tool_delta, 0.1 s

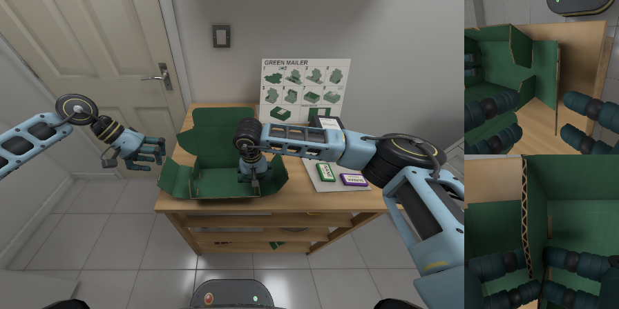R 85 471 318, 21 98 6, -98 21 0, 0, tips 19 -7 108, 19 7 108, -19 7 108, -19 -7 108. L -225 378 311, 54 84 0, -84 54 -1, 36, tips 19 26 110, 19 -26 110, -19 -26 110, -19 26 110. Base. Head 0 47. Camera 501, 0 73 68, 100 0 0

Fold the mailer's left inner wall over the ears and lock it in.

R500500500500500500500t500506496i500491493m500492494r500509492 L499550507512499500501t500501500i500499499m500500500r500500500 B500500500 E501500
